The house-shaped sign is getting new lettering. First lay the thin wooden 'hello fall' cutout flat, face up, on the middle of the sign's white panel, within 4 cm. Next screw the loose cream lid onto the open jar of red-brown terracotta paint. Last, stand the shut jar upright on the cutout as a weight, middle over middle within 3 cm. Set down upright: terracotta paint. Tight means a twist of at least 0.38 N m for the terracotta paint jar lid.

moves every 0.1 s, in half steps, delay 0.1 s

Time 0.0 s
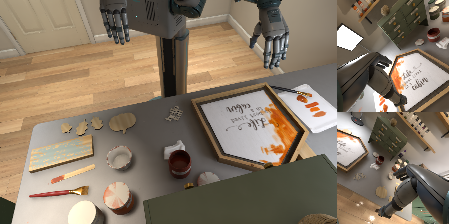C551 R461586407500600500517500401093t515490622i521603619m504605623r487605619l472601598e389544489 L569600388500600499483501599093t515510622i521397619m504395623r487394619l472398598e489536441

hold
Lm500501500
Li498500500m500515501r500508502l500502501
Li496500500m500539494r500536501l501519507
Li495500500m501558477r501558485l504543503
Lm502551466r503561464l509560482
Lm502530470r504539462l509549468
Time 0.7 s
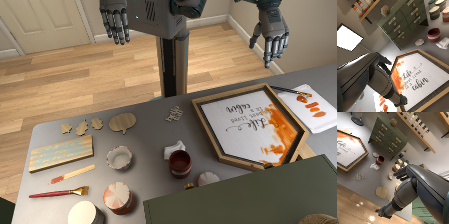C551 R461586407500600500517500401093t515490622i521603619m504605623r487605619l472601598e389544489 L569600388500600499483501599075t515510622i517397619m505444611r487442615l474429605e489536441

Li499500500r503516472
Lm501503493r501502489l503508483
Lt500499500i500501500m500501498r500501495l502502493
L491512497500510500500t500488500i499511503r500501497
L474530494500526500500t500488500
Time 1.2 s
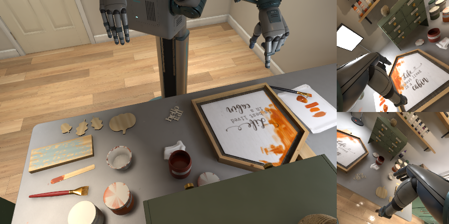C551 R461586407500600500517500401093t515490622i521603619m504605623r487605619l472601598e389544489 L568601388501600499486501599061t515507622i516399619m506464587r491468580l482468571e490536442

L461544493500540500500t500489500
L453548491500548500500t500492495i500506499
L450550491500550500500t500489487i500510490
L447550490501552502500t501489495i500511497m500500499r500500498
L445546492501552502500t501482501i502521500m500501496r500501496l501500497
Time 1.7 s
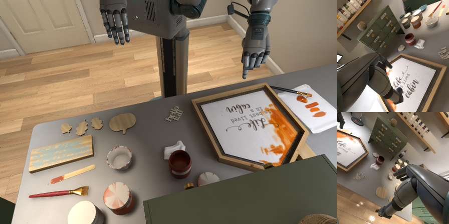C551 R461586407500600500517500401093t515490622i521603619m504605623r487605619l472601598e389544489 L556614386501600500529500596033t515488613i515416616m506464587r491468579l482468570e497531443

L444542493499550503500t500501500i500500496m501500500r500500499l500500501
L442542494498550501500t500498496i501501497m500500501l500500501
L442540494500550500500t501487492i502513495m500501498r500501497l501500499
L438536495501550502500t499503495i499496497m500500501r500500501l500499501
L436536496501550502500t500498500i500503499m500500499r500501499l501500500
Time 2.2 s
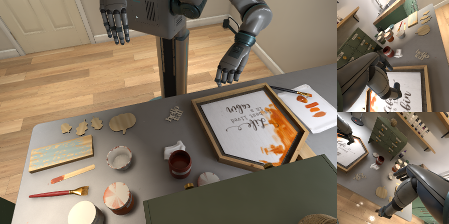C551 R461586407500600500517500401093t515490622i521603619m504605623r487605619l472601598e389544489 L541624384501600499567500575014t516476612i517429615m506465585r491469577l482468569e503530443

L436534496500550500500t498512499i498488496m500499502r500500501l500499502e501510477
L434532497500550500500t499506499e495514475
L434532497501550502500e500512478
L434534497501550502500t500502499i500498499
L436536496501550502500
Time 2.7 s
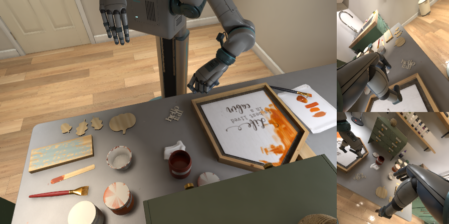C551 R461586407500600500517500401093t515490622i521603619m504605623r487605619l472601598e389544489 L522634383500600500595500531031t515487610i515418610m506464586r491469578l482468570e504533436

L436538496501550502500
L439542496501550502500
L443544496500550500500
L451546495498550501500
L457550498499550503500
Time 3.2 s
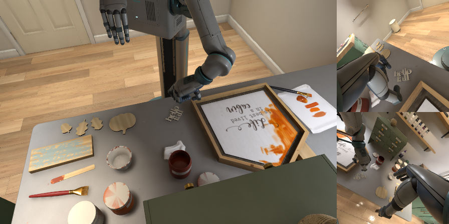C551 R461586407500600500517500401093t515490622i521603619m504605623r487605619l472601598e389544489 L507645382500600500599500488031t515487610i515418610m506464587r491469578l482468570e504537430

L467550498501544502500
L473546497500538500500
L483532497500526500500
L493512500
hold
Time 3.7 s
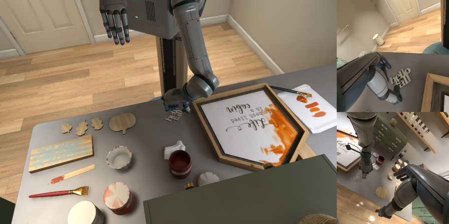C551 R461586407500600500517500401093t515490622i521603619m504605623r487605619l472601598e389544489 L499656381500600501590500456031t515487610i515418610m506464587r491469578l482468570e503546420

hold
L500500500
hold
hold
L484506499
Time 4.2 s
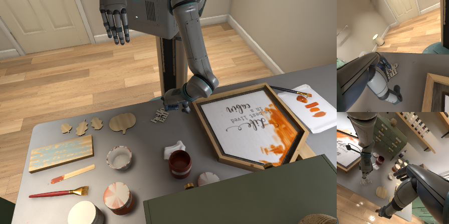C551 R461586407500600500517500401093t515490622i521603619m504605623r487605619l472601598e389544489 L499656381500600500590500456031t515487610i515418610m506464587r491469578l482468570e503546420

L465512495
L447518490
L437522490
L447524493
L463522496
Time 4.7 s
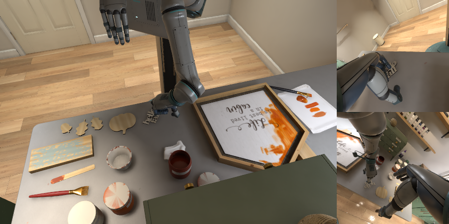C551 R461586407500600500517500401093t515490622i521603619m504605623r487605619l472601598e390544489 L487660379500600501590500456031t515487610i515418610m506464587r491469578l482468570e498549420

L481522496
L494524499
L500526500
L500526500
L500518500
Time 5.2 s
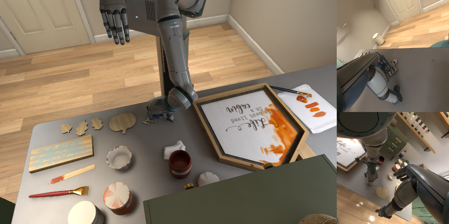C551 R461586407500600500517500401093t515490622i521603619m504605623r487605619l472601598e389544489 L483666379499600501590501457031t515487610i515418610m506464587r491469578l482468570e495554418

L503516501
Li500498502
hold
hold
L503500501i499497503e501494504
